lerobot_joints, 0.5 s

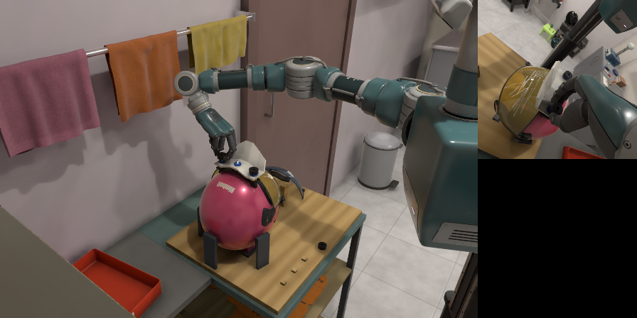R joints 89 42 -96 51 115 -115 -144, 548 -325 1090, 1 0 -100, -91 41 -1, 18, tips 13 32 124, 24 63 124, 6 68 126, -10 43 56, -22 42 51. Torso joints 822. Base. Camera 308 642 1639, 17 -85 -50, -98 -19 0
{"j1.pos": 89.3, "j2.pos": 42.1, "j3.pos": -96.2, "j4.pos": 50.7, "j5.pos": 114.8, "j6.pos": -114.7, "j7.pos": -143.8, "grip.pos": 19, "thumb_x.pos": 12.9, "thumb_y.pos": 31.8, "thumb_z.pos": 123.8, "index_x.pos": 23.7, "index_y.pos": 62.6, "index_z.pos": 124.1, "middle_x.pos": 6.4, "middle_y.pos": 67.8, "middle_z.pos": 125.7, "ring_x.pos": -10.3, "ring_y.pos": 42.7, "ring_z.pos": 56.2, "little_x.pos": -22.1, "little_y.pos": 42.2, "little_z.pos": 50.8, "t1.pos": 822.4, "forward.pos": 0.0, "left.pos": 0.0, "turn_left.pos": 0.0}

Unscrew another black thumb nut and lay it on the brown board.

{"j1.pos": 89.4, "j2.pos": 41.9, "j3.pos": -96.2, "j4.pos": 50.5, "j5.pos": 114.8, "j6.pos": -114.9, "j7.pos": -143.6, "grip.pos": 4, "thumb_x.pos": 15.0, "thumb_y.pos": 46.8, "thumb_z.pos": 118.6, "index_x.pos": 22.7, "index_y.pos": 58.6, "index_z.pos": 123.1, "middle_x.pos": 5.9, "middle_y.pos": 55.5, "middle_z.pos": 121.4, "ring_x.pos": -10.6, "ring_y.pos": 42.2, "ring_z.pos": 56.0, "little_x.pos": -21.7, "little_y.pos": 42.2, "little_z.pos": 50.7, "t1.pos": 822.4, "forward.pos": -0.1, "left.pos": -0.1, "turn_left.pos": 0.0}
